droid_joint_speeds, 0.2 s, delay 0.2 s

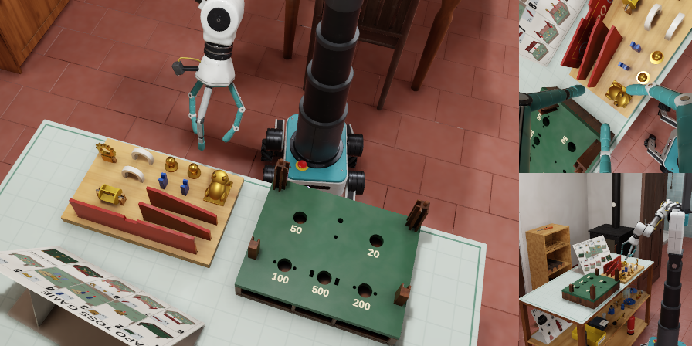R joints 87 78 -129 143 27 -69 -82, 423 -315 227, 41 -10 -91, -88 22 -42, 68, tips 0 -40 200, 35 20 200, -35 20 200. Torso joints 536. Base. Camera 1139 -167 1241, -53 -2 -85, -7 100 2

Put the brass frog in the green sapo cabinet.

[-0.47, -0.17, 0.21, -0.21, -0.25, 0.08, 0.16, 0.61, 0.000, 0.000, 0.000, 0.000, 0.000, 0.000, 0.000, 0.000, 0.000, 0.000, 0.000, 0.000, 0.00]
